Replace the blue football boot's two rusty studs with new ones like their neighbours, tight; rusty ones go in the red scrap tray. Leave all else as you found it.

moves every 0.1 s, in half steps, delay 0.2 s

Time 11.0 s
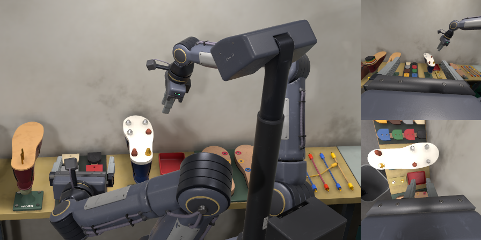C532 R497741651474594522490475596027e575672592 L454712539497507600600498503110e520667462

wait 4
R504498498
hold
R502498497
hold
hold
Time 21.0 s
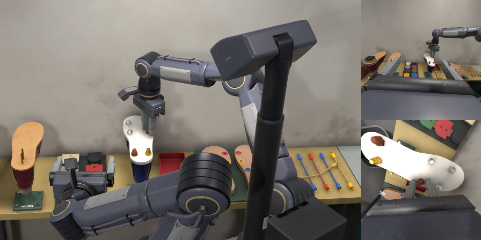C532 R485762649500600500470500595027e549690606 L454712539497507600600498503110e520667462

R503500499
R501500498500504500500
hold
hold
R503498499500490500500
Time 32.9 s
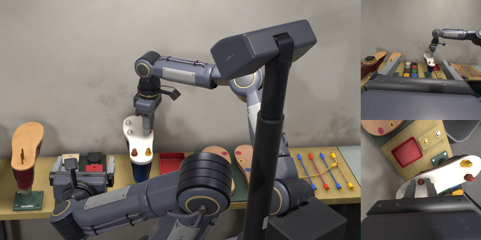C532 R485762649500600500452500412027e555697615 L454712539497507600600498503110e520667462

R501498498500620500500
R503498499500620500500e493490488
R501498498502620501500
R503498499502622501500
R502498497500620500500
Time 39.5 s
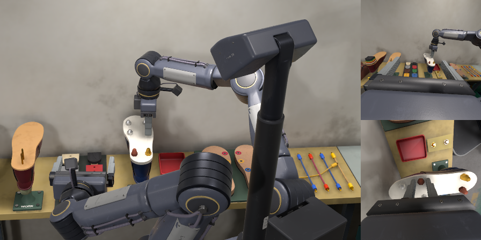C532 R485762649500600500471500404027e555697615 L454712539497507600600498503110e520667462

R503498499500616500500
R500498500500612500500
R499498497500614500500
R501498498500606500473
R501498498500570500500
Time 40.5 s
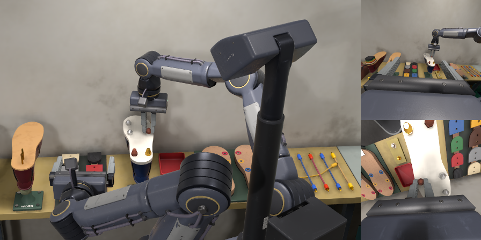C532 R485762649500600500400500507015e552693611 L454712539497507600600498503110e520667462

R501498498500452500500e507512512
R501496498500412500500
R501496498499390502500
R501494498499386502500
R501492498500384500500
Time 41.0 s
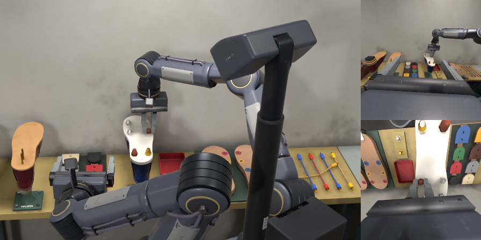C532 R485762649501600500406501465015e554695613 L454712539497507600600498503110e520667462

R501492498500384500500
R501498498500384500500e509518515
R501500498500384500500
R503500499500384500500
R501498498500394500500
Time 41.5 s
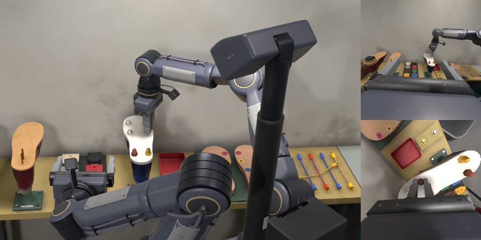C532 R485761649500600500484500401015e556698616 L454712539497507600600498503110e520667462

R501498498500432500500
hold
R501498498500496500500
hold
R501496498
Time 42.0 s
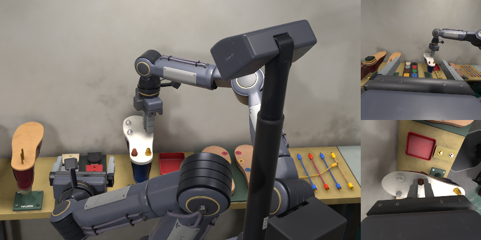C532 R485761649500600500544500410015e556700617 L454712539497507600600498503110e520667462

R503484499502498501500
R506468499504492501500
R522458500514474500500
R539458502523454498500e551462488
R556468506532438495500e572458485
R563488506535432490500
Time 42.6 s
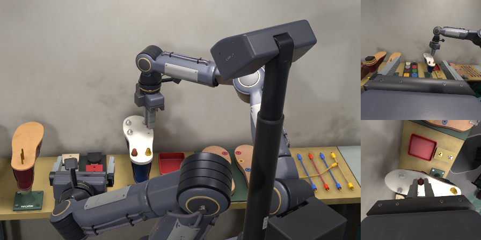C532 R489754650500600509559508420016e562694615 L454712539497507600600498503110e520667462

R563512506536432485500
R557530504535432483500
R544560505534440481500
R531584504529450481500
R518600502524460482500e495520518
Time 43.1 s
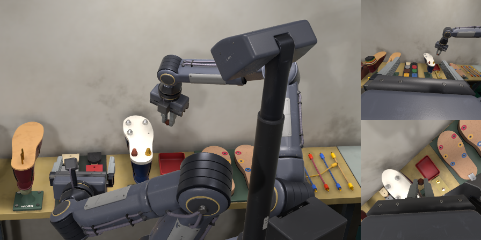C532 R503757651498593537593515468015e579686610 L454712539497507600600498503110e520667462

R507608500520470484500e479534532
R502604501516476487500
R499590502512480489500
R502572501510484492500
R501546498506490494500
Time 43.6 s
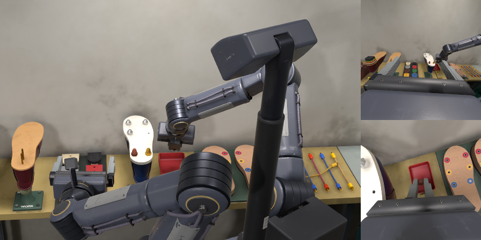C532 R506783652497584553600504500015e573694617 L454712539497507600600498503110e520667462

R501520498
R501506498
R501498498502500501500
R501498498
hold
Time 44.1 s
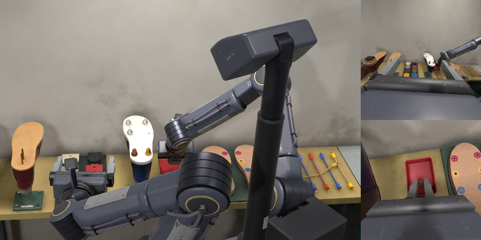C532 R506792653496583556600500507015e570697618 L454712539497507600600498503110e520667462

hold
R501510498
R501522498
R500530500
R500532500e491526513
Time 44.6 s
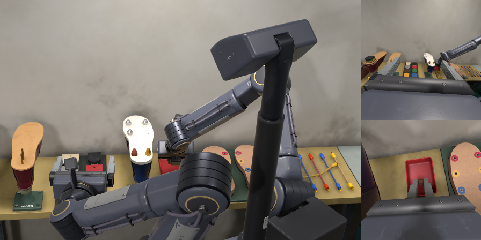C532 R506795652496582557600500507015e570698619 L454712539497507600600498503110e520667462

R501528498
R501518498500500500510
R501508498500500500507
hold
R501498498
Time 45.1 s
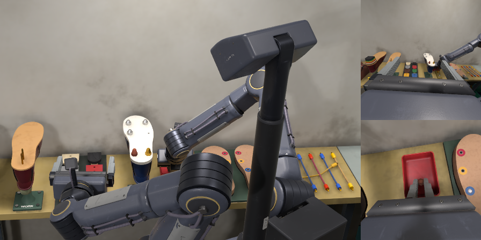C532 R505801653496582557600500507015e568702621 L454712539497507600600498503110e520667462

hold
hold
hold
hold
hold
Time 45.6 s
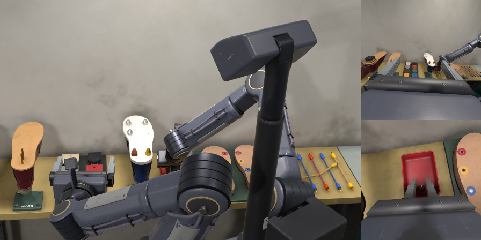C532 R505801653496582557600500507022e568702621 L454712539497507600600498503110e520667462

hold
R501478498498496496500
R502458494493490493500
R504448469480480487500
R508452443465470480505e539470485
R509470420457460479500
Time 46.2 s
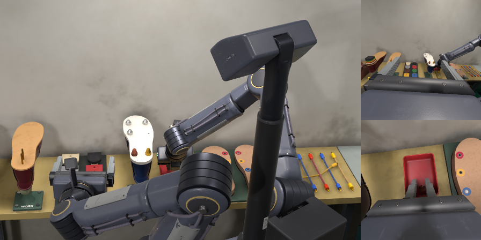C532 R506796652496585553599497512022e571697619 L454712539497507600600498503110e520667462

R513492408453456481500
R515504404452458485500
R513506411454460489500
R511506428464468493500
R507504452474478495500
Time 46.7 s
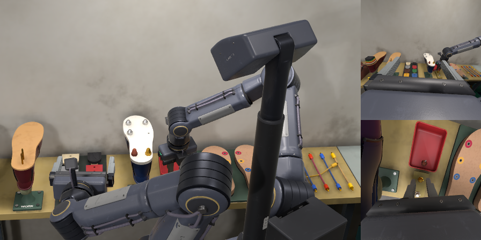C532 R508791630499599516587493548027e579697619 L454712539497507600600498503110e520667462

R505502474487490498500
hold
R502498497
R501498498500500500500
hold
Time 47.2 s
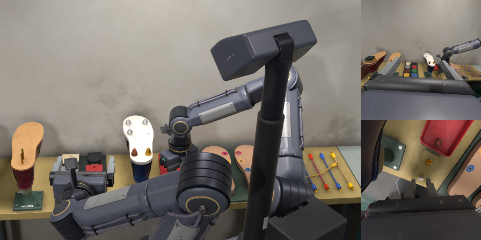C532 R510792622500600500580500560027e580699620 L454712539497507600600498503110e520667462

hold
R502510497e500512507
R502520497
R502528497
R502528497
R502524497
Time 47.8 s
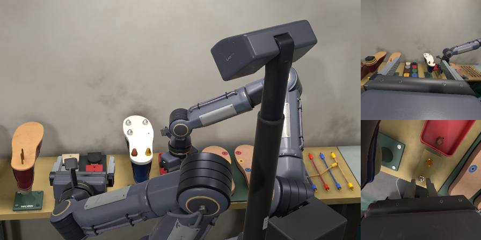C532 R510797621500600500580500560027e579702622 L454712539497507600600498503110e520667462

R501518498
hold
hold
hold
R501498498500500500473
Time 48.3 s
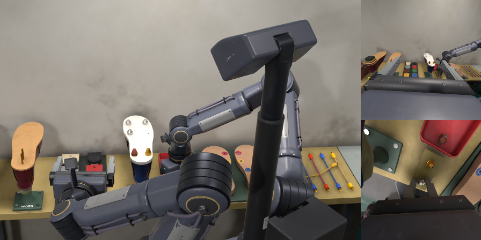C532 R510800621500600500580500560027e578704623 L454712539497507600600498503110e520667462

hold
hold
hold
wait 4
R501478498500498500500
R501454498
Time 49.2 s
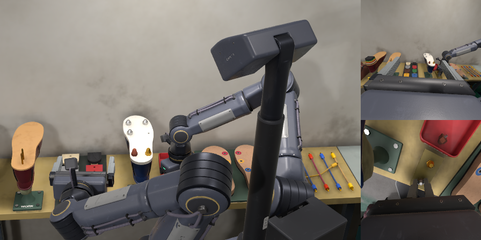C532 R510800621500600500580500560015e578704623 L454712539497507600600498503110e520667462

R501422498500496500500
R501400498500494500500
R501384498500494500500
R500380500500494500500e521460468
R493380507498492499500
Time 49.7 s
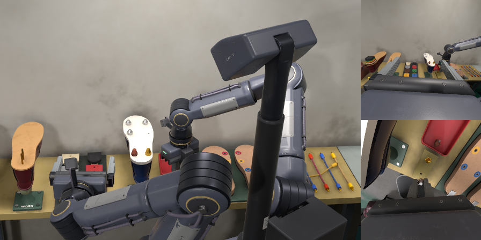C532 R510779621500600500577500563015e583693616 L454712539497507600600498503110e520667462

R482388520498490499500
R461406541500490500500
R442430563500488500500
R430464578500488500500
R421490587500488500500
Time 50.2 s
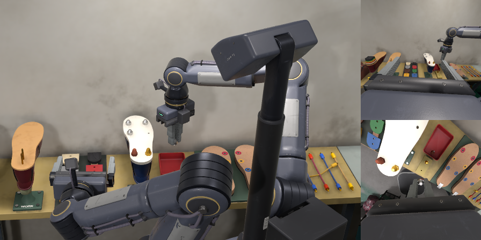C532 R500751632500600499570501571015e579690614 L454712539497507600600498503110e520667462

R426516583503488499500
R436532573503490499500
R459542547503492499500
R481542521
R497526505502498501500e499518509
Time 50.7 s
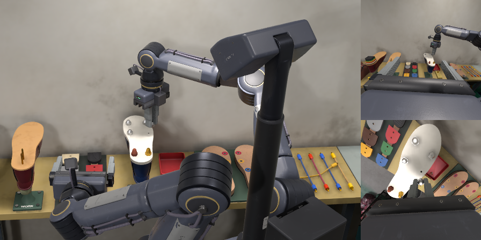C532 R485756648501600499564500577015e557703620 L454712539497507600600498503110e520667462

hold
R503502499
hold
hold
hold
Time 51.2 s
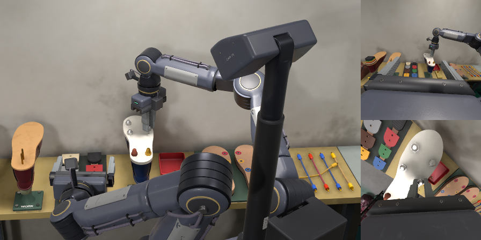C532 R485760649500600500564500577015e557705621 L454712539497507600600498503110e520667462

R501502498
R502508497
R502510497
R501508498502500501500
R500508500
R500506500
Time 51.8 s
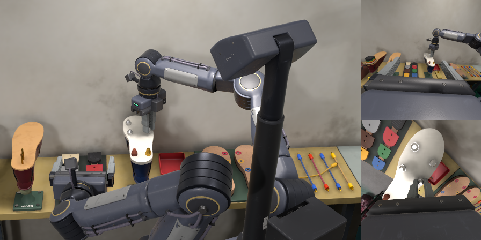C532 R485761649500600500564500577015e558705621 L454712539497507600600498503110e520667462

hold
hold
R501506498500548500500
R501506498500596500500
R501506498500616500500
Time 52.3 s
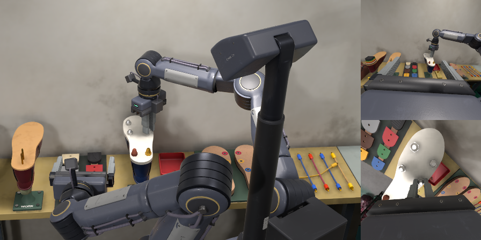C532 R485762649500600500566500575015e558705621 L454712539497507600600498503110e520667462

R501506498500618500500e496492495
R501506498500622500500
R501506498500620500500
R501506498500620500500
R501506498500618500500
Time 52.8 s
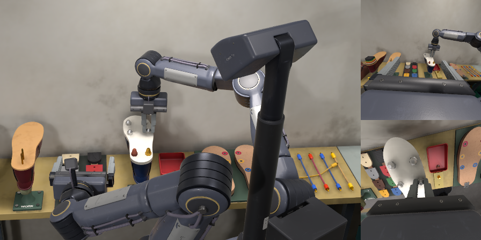C532 R485762649500600500595500469015e557701618 L454712539497507600600498503110e520667462

R501506498500620500500e493490493
R501506498500620500500
R501506498500620500500
R501506498500618500500
R501506498500620500500
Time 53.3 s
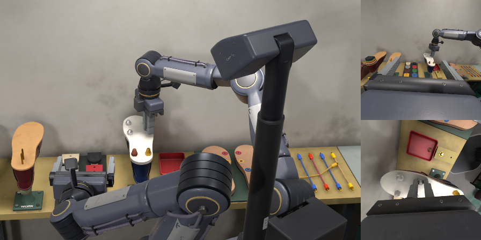C532 R485762649500600500530500405015e555697615 L454712539497507600600498503110e520667462

R501506498500620500500e491492492
R501506498500620500500
R501506498500622500500
R501506498500618500500
R501506498500620500500
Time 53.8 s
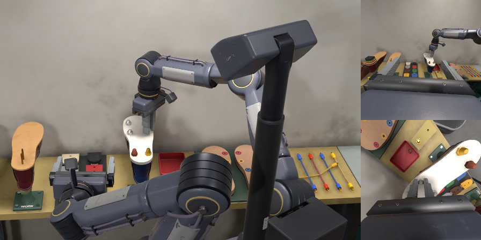C532 R485762649500600500430500429015e553694612 L454712539497507600600498503110e520667462

R501506498500620500500
R501506498500620500500e489494491
R501506498500620500500
R501506498500622500500
R501506498500620500500
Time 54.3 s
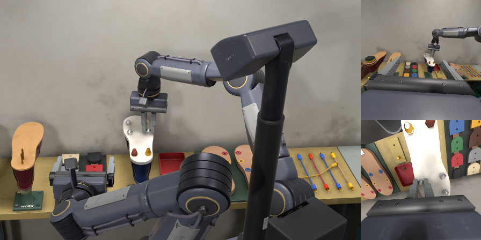C532 R485762649500600500404500527015e550691608 L454712539497507600600498503110e520667462

R501504498500620500500
R501500498500618500500
R501496498500610500500
R501494498500574500500e494496494
R501494498500530500500
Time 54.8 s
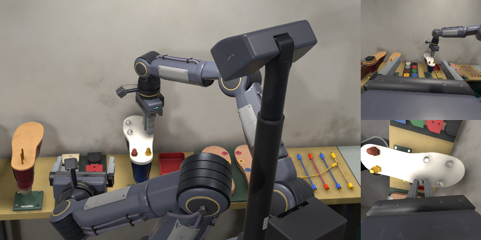C532 R485762649500600500487500599015e546688603 L454712539497507600600498503110e520667462

hold
hold
R500494500502500501512
hold
hold
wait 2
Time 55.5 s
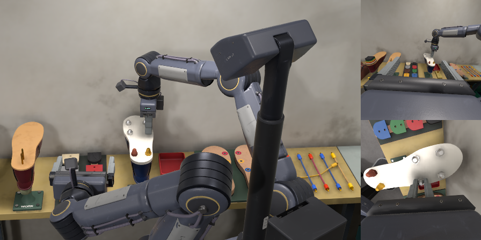C532 R485762649500600500500500600015e547688603 L454712539497507600600498503110e520667462

R502500497
R502500497500492500500
R501500498500450500500
R503502499500408500500
R503504499500384500500
